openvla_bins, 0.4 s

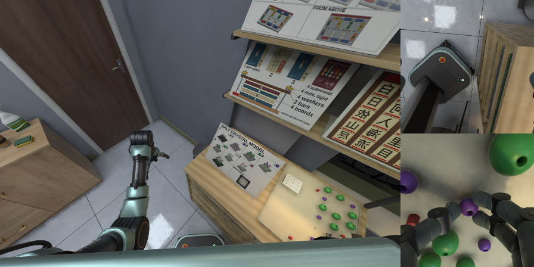R 665 528 667, -4 42 91, -98 -20 6, 11, tips 0 -15 145, 12 14 146, -12 13 147. L -232 176 713, 0 66 75, 65 -57 50, 126, tips 0 75 145, 12 -74 147, -12 -74 147. Base. Camera 1659, 0 -66 -76

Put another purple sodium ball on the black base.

128 112 113 128 128 128 0 128 128 128 128 128 128 128 128 128 128 128 128 128 128 128 255 128 128 128 128 128 128 128 128 128 128 128 128
